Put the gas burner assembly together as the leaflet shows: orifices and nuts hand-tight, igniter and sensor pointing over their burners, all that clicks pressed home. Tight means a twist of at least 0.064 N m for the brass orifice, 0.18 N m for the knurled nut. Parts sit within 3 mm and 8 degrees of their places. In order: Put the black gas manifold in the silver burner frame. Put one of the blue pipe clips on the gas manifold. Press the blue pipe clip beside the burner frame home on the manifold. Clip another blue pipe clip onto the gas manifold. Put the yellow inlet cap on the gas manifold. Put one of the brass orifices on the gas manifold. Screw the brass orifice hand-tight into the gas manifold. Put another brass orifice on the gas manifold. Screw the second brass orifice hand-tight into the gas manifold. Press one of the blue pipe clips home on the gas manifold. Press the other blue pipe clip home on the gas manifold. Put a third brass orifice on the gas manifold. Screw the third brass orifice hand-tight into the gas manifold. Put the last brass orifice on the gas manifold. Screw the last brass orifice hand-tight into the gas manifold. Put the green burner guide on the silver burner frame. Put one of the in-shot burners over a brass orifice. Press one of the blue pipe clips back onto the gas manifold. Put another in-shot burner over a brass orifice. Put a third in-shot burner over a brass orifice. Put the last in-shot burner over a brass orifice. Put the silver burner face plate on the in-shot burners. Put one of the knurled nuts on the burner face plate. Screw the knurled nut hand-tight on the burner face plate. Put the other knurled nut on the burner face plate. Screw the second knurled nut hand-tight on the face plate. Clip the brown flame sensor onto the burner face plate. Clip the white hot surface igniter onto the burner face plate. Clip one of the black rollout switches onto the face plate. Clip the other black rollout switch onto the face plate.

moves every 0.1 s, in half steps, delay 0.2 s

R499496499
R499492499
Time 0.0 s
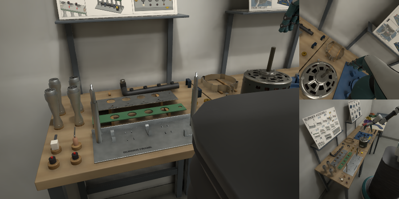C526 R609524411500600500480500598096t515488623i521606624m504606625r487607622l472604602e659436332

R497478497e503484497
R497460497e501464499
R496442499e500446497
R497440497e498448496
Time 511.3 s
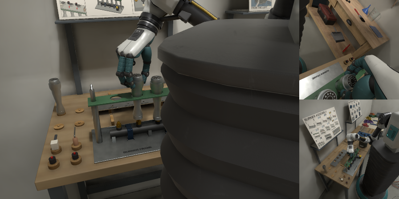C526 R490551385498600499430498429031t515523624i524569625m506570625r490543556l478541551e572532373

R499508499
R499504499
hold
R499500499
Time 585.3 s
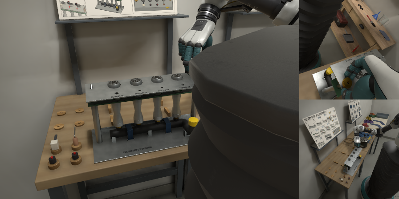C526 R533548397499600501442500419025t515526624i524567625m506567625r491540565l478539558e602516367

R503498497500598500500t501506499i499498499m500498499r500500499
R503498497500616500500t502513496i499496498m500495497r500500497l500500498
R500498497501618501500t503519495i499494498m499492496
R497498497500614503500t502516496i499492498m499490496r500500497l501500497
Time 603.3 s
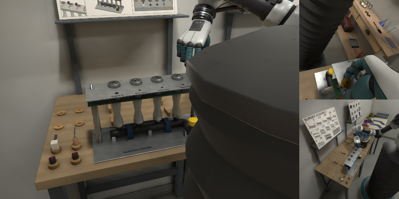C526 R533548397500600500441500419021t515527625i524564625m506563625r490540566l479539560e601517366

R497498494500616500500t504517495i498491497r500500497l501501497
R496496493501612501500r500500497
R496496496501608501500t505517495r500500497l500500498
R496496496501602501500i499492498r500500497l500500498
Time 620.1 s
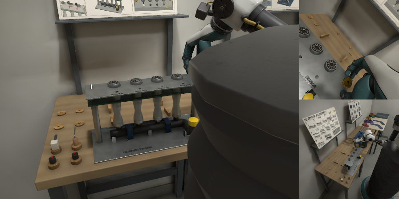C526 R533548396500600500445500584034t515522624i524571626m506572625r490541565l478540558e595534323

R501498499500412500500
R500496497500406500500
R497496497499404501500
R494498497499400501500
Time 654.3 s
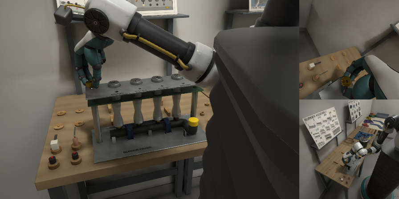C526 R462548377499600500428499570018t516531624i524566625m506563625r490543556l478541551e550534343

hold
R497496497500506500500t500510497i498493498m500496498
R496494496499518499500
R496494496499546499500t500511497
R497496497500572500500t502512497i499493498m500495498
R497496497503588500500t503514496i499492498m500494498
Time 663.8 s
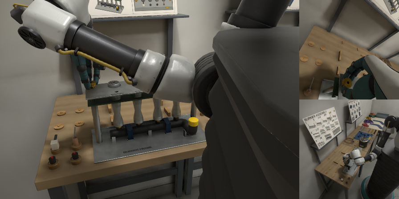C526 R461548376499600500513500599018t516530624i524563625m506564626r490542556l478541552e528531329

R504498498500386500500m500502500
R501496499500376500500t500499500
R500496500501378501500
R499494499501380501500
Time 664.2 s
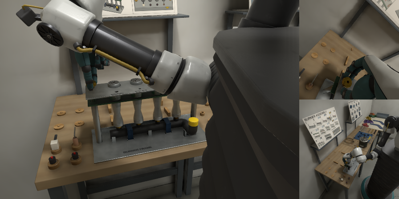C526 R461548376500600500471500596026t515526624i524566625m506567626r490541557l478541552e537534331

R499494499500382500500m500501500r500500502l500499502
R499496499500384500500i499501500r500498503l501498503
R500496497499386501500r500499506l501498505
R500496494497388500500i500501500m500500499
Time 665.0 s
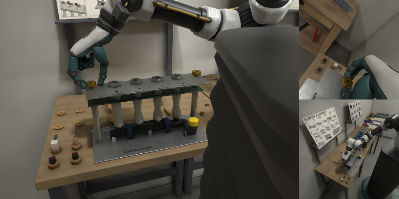C526 R462548376501600502404501473027t515526624i524568625m506568625r490540563l479539557e562514383

R499494499497388500500r500500502
R499494499497384500500
R497494497497384500500t500504500i500496500m500496500
R498494496497420500500i500495500
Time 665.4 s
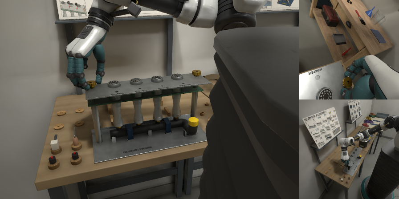C526 R461548377501600501445501416027t515526624i524568625m506568625r490540565l478539559e550510388

R498494496499468499500i500495500m500496500
R501496499501534499500t499499500i500496500m500496500
R503496500501584499500t500505498i500498499m500499499r500501499
R506496500500610500500t501513497i499495498m500497498r500500497l500500498
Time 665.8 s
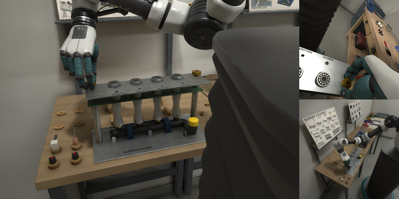C526 R461548376500600500496500400022t516527624i524564625m506564625r490540566l479539559e533513381

R504496498500616503500t502519495i499492497m499493497l501500497
R500496497500612503500t502516496m499491497r500500497
R498496496500608503500i498491497m500490496r500500497l501501497
R498496496500606503500t503514496r500500497
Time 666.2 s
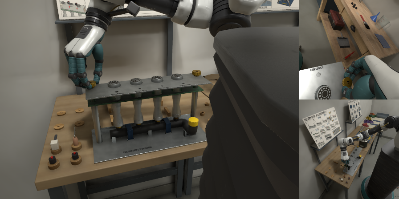C526 R461548377501600501438501422018t515531623i524564625m506565625r490540564l479539557e552509389

R498496496501608501500r500500497l500500498
R498496496501608501500r500500497l500500498
R497496497501610501500
R499496499501612501500m499491497r500501498l500501498
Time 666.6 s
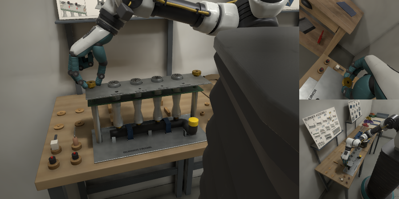C526 R461548376500600500402500482018t515531624i524563625m507564625r490540560l479540554e563515382

R499496499501614499500
R499496499501616499500
R500498497501620499500t501516495r500501499l500501499
R500498497501622499500
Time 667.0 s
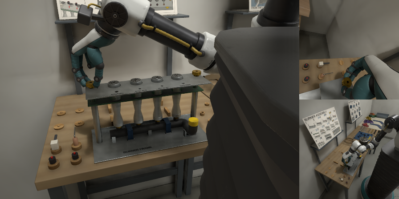C526 R461548376499600499410500544018t516530624i524563625m506563625r490540558l479540552e554533351

R500496497501622499500
R500496497503620497500t501513496i499492498m500494497r499501499
R500496497503586497500t500506498i500497499m500497499r500501500
Rt500499500i500501500m500501500r500499500
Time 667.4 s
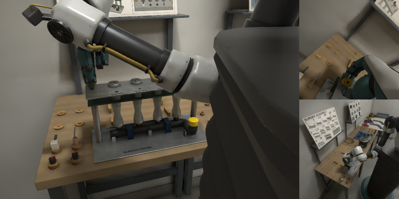C526 R461548376499600499479501598017t516530624i524563625m506563625r490541557l478542551e536534330

Rt501497500i500503500m500503500
Ri500504500m500503500
R501496499500498500500
Rt500499500i500501500r500500501l500499501
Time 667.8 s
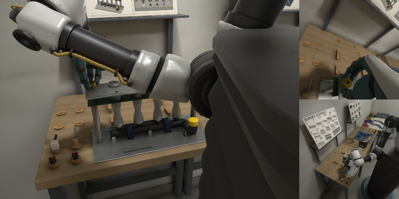C526 R461548376500600500516499599021t515528624i524565625m506565625r490541557l478542551e527531329

Rt499499500i500501500m500501500r500500502l500498504
R500498497500482500500m500501500r500500505l500499503
R500498497500442500500t499499500m500501500l501499505
R503498497500402500500
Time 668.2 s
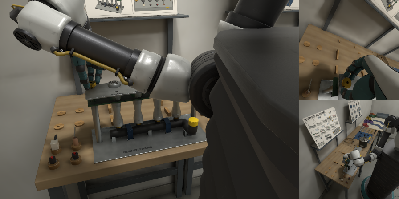C526 R461548376500600500515500599025t516527624i524567625m506567625r490541557l478541552e527531329

R504496498500382500500r500500502l501499504
R504496498500378500500r500500502l500500502
R501496499499380501500r500500502l500500502
R499496499499380501500r500500502
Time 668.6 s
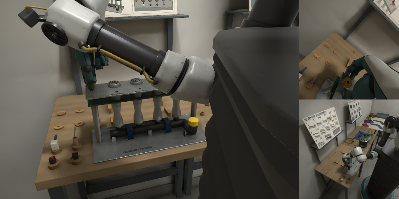C526 R461548376501600500463500593027t515526624i524568625m506568625r490541562l479539558e539534332

R499496499499384501500r500500502
R500496497499386501500
R500496494499388501500
R500496494497388500500
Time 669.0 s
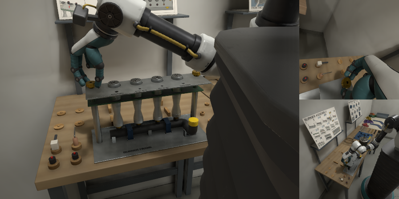C526 R461548377501600501412500548027t515526624i524568625m506568625r490541565l479539559e556531357

R498498496497390500500
R499496499497392500500
R499496499497392500500
R499494499497390500500
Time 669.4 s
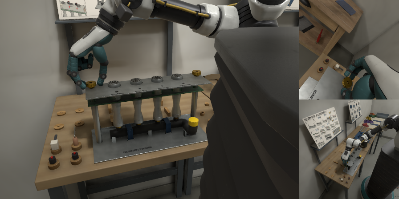C526 R461548376501600501406501466027t515526624i524568625m506568625r490541566l479539560e562513385

R497496497497388500500
R497496497499382499500
R498494496499396499500t500504500i500496500m501496500
R498494496499436499500
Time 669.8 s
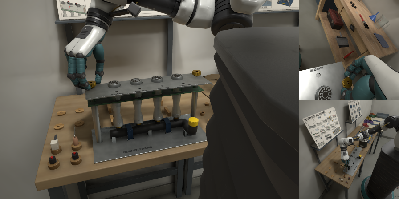C526 R461548377500600501452501412027t515526624i524568625m506568625r490541566l479539560e548510387

R501496499499494499500i500496500m500496500
R503498500501558499500t500499500i500496500m500496500
R504496498501598499500t500501500i499500500m499500500
R504496498500614500500t501509498i499497499m500497499r500500499l500500499
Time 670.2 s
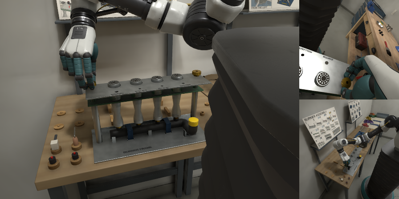C526 R461548376500600500496500400022t516527624i524564625m507564625r490541566l479539560e534513381

R501496499500614503500t501516496i499494498m500494497r500500497l501500497
R500498497500610503500t501517495i499492498m500490496
R498498496500608503500r500500497l501500497
R498496496501608501500i498491498m499489496r500500497
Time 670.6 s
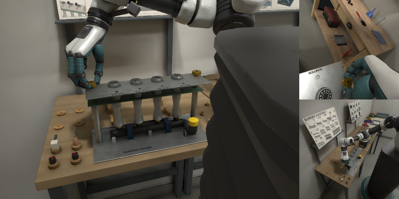C526 R461548377501600501432501427019t515530624i524564625m506564625r490541564l479539558e554509389

R498496496501608501500t502516495l500500498
R499498499501608501500r500500497l500500498
R499498499500612500500
R499498499501614499500t503516495i499492497r499501497l500501498
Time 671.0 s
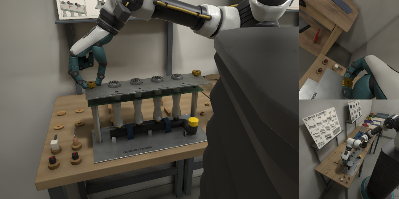C526 R461548376500600500401500488017t514530624i524563625m506564625r491540561l479539555e563517380

R499498499501616499500
R500498497501618499500
R500498497501622499500m500491496r500501499l500501498
R500498497503622497500
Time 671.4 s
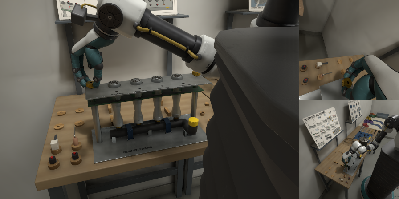C526 R461548376499600499419500559017t515530624i524562625m506563625r490541558l479540553e552533348

R500496497501624496500
R500496497500608497500t501511497i499495499m500494498
R500496497501568499500t500503500i500499500m500499500l500500501
R500496497501512499500t500499500i500502500m500501500
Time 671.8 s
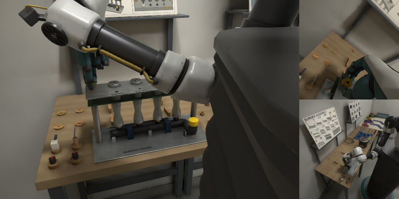C526 R461548376499600500486500599017t516530624i524562625m506563625r490542557l478541551e534533330

R503498497501448499500t501497500i500504500m500503500
R503498497500404500500m500503500
R504498498500380500500t500498500
R501494499500378500500i500501500m500502500r500499501l500499501
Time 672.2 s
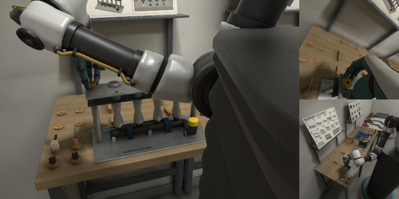C526 R461548376500600500503500600022t515528624i524564625m506565625r490542557l478541552e530532329

R501496499500378500500i500502500r500499504l500500503
R500496497500382500500l501499505
R500496497499384501500l501499503
R498496496499386501500r500501504l500500502
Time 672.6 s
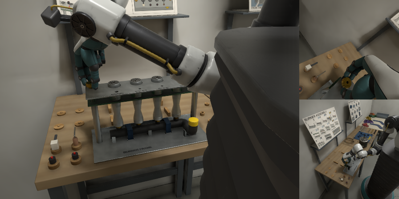C526 R461548376501600500431500572026t515526624i524567625m506568626r490541558l478540553e547534341

R500496494499386501500l500500502
R500496494497388500500
R500496497497390500500r500500502
R499496499497392500500i499500500l500500501
